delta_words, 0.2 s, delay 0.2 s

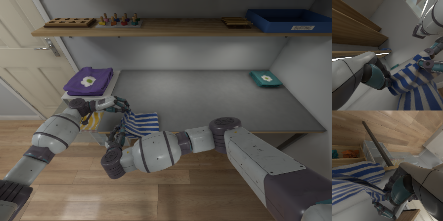R -248 607 406, 10 1 100, -76 65 7, 0, tips 18 41 152, 29 54 152, 6 57 152. L -242 599 537, 71 68 20, -65 73 -20, 0, tips 22 -49 155, 31 -67 156, 4 -58 153. Base. Head 0 49. Camera 1492, 0 75 66, 100 0 0

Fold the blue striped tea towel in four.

R left 1 tipaway 0t508536485i499482490m501492495 L left 1t504457479i496532486m503509494 B500500500 E500500
